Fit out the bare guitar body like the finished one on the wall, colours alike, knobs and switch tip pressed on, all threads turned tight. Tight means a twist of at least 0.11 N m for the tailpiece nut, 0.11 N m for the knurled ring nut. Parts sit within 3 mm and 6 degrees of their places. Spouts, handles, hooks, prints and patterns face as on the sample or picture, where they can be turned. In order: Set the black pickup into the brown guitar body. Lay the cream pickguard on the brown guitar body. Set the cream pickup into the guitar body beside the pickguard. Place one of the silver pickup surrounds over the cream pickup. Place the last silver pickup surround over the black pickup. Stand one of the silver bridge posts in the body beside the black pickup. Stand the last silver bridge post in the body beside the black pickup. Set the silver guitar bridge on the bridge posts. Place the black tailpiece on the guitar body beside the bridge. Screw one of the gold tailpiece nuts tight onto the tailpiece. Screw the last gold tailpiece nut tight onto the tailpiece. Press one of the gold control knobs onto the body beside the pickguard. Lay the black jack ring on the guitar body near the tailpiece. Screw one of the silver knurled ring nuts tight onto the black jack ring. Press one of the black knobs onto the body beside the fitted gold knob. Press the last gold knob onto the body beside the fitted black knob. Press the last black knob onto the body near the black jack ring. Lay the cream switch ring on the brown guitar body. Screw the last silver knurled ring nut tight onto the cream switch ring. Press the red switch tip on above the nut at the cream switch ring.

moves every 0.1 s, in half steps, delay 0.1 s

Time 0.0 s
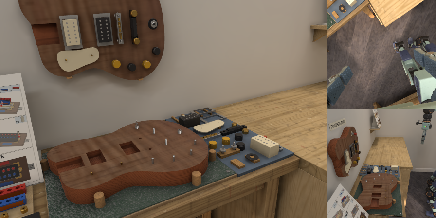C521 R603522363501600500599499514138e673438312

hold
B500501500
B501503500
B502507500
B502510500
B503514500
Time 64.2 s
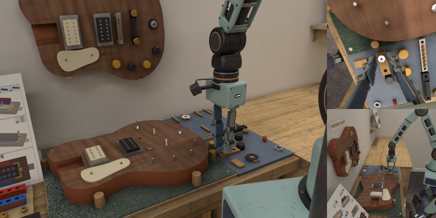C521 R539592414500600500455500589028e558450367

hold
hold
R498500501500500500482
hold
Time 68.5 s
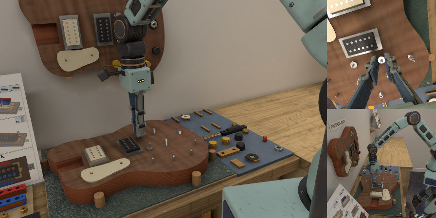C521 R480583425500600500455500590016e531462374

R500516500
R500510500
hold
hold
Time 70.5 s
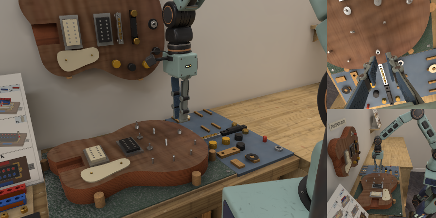C521 R513576435500600500455499589024e548455372

R592528525
R574548520
R551562514499500498500
R524552508
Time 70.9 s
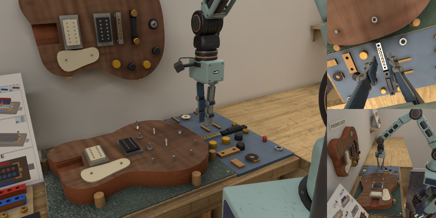C521 R531584439500600500455500589024e556456376

R508534504
R502518499
hold
hold
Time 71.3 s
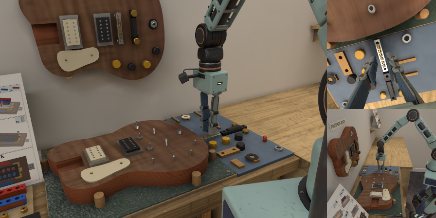C521 R533591440500600499455501589024e557460381

hold
R500512500
R500526500
R500528500
R498522501
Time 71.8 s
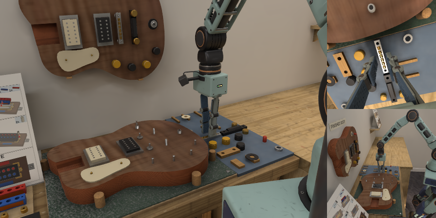C521 R533593440500600499455501589024e556462382

R500512500
hold
hold
R500500500500500500484
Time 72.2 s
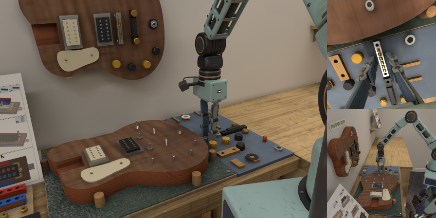C521 R533596440500600499455501589024e556463383

hold
hold
hold
hold
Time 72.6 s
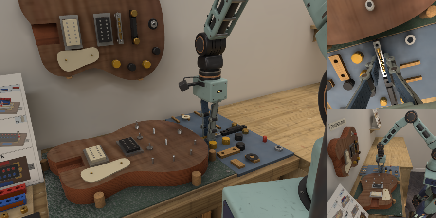C521 R533596440500600499455501589013e556463383

hold
R500498500500500500504
hold
hold
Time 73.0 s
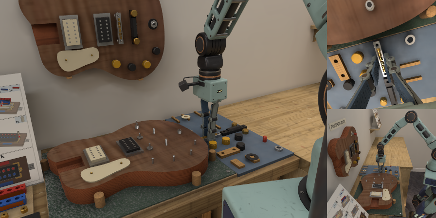C521 R533596440500600499455501589013e556463383

R500500500
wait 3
R500484500e493490490
R498464501500504500500
R492438496500526500500
R486418493500550500500
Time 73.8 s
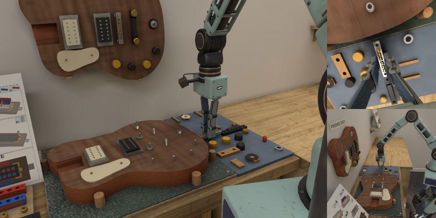C521 R533592440500600499456501590013e555461381

R464420483500568500500
R442438472500576500500
R421468462499576498500
R408488456498572501500
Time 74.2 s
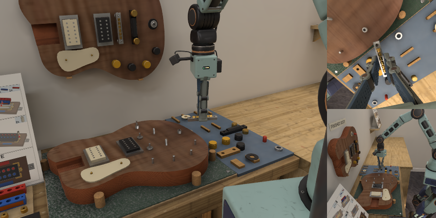C521 R526577436500600500502500600013e550453371

R400498456498570501500
R401500454500566500500
R401502454500558500500
R401502454499554503500
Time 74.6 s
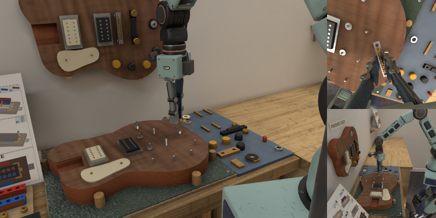C521 R505575427501600500552500586013e539453365

R414506459499558503500
R432512467500560500500
R458516480500546500500
R486516493501526502500
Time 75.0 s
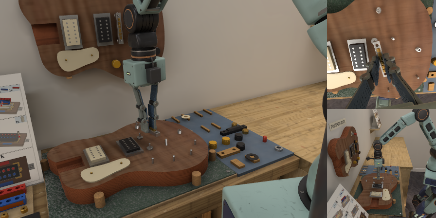C521 R486577418500600500583499556013e528455361

R500508500499512503500
hold
R500500500
hold
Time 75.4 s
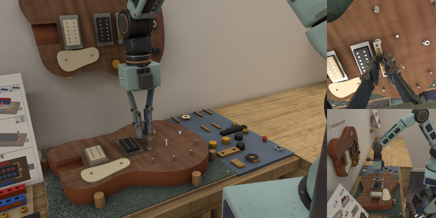C521 R484579417500600500589500545013e526456361

hold
R500502500
R500506500
R500508500
R500508500
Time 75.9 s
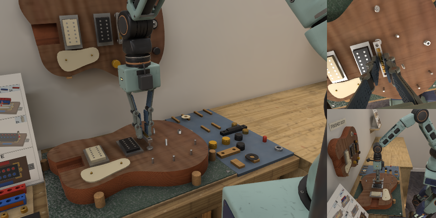C521 R484580417500600500589500545013e526456361

R500508500
R500508500
R500510500
R500512500
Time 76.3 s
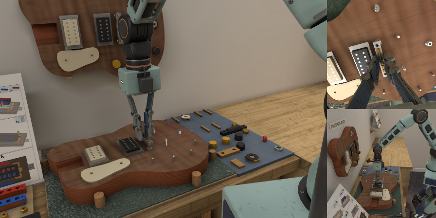C521 R484582417500600500589500545013e525457362

R500512500
R500508500
R500504500
hold
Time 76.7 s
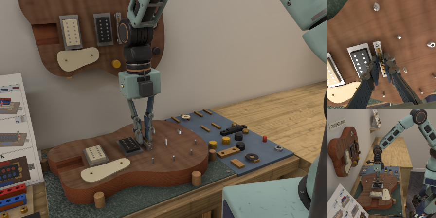C521 R484584417500600500589500545013e525458363

hold
R500500500500500500511
hold
hold
hold
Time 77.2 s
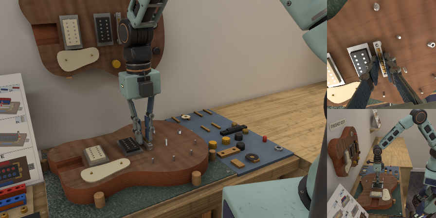C521 R484584417500600500589500545020e525458363

R500494500
R500480500
R509462503500508500504
R523448509500524500500
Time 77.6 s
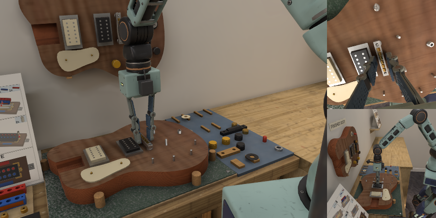C521 R484582417500600500589500545024e525457362

R546454522500538500500
R572474536500542500500
R590492543499544498500
R594498545499546498500
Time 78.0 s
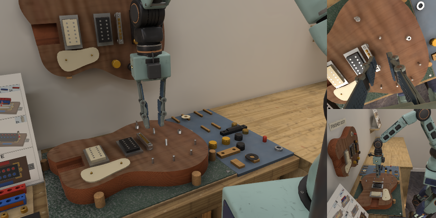C521 R494573422500600501598500522028e531453359

R596500546500548500500
R597500548500550500500
R594500545500548500500
R592500546500546500500
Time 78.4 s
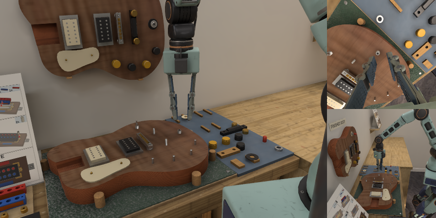C521 R515573432500600500599500486028e536452363

R594502545502544499500e511512524
R596508546501544497500
R591516545499548498500
R590528543500554500500
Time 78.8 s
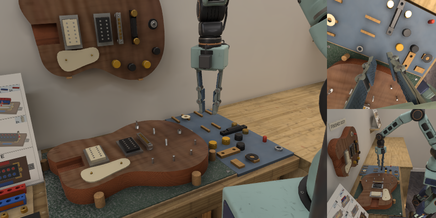C521 R535574441500600500588500453028e540455368

R576544538502560499500
R558558528502564499500
R536560517500554500500
R517546508502532499500
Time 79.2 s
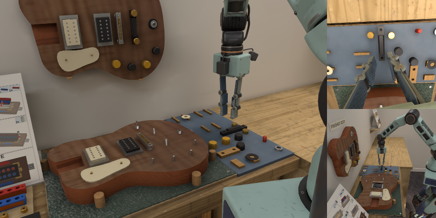C521 R552583449500600499558499419028e541462379

R504526502502516499500
R497512499
hold
hold
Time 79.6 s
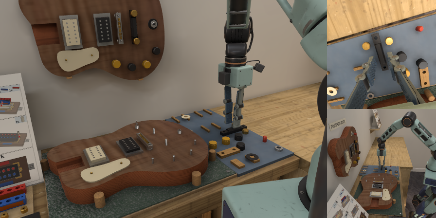C521 R554590451500600500544499410028e540466382

hold
R500514500
R500528500
R502530499
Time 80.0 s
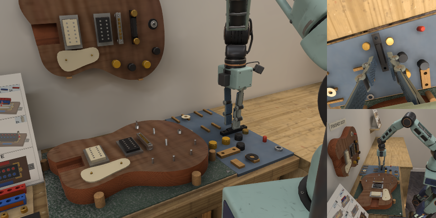C521 R554592451500600500544500410028e540466383

R500522500
R500514500
hold
hold
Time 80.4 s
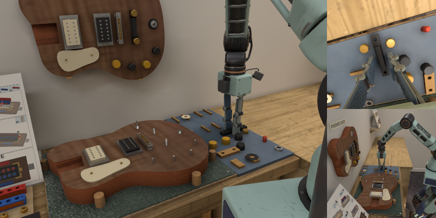C521 R554596451500600500545499410028e540469385

R500498500500500500490
R500498500500500500482
hold
hold
hold
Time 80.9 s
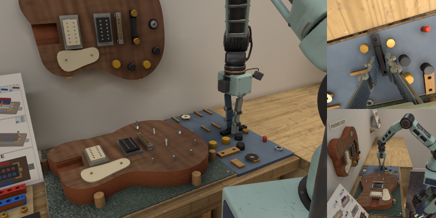C521 R554596451500600500545500410017e540469385

hold
hold
R502500499500500500504
hold
R500500500
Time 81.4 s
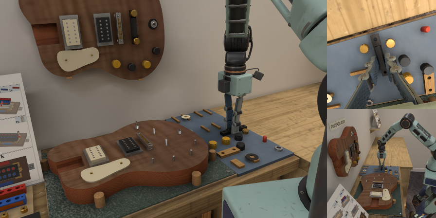C521 R554596450500600500545500411017e540469385

hold
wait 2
R500486500
R499468498500496500500
R495440496500478500500
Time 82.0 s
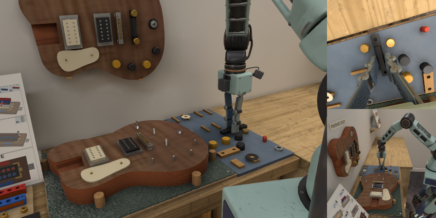C521 R554594451500600500545500411017e540468385

R484420491500456500500
R461422478500440500500
R437436468500430500500
R420462460499432498500
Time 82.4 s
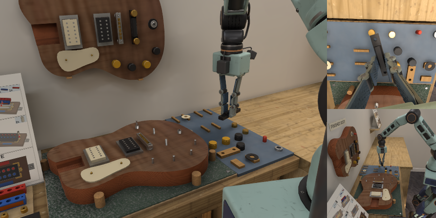C521 R548578447500600501573500432017e542459376

R409484455499436498500
R407498452500442500500
R407500452498446501500
R407498452498450501500
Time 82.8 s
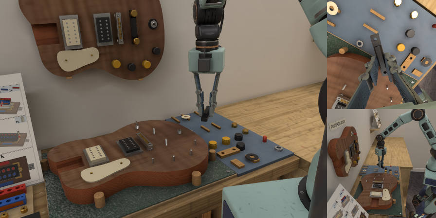C521 R529575437501600501597499474017e540454367

R404500451498454501500
R406502450500458500500
R409504451500456500500
R418508457498448501500
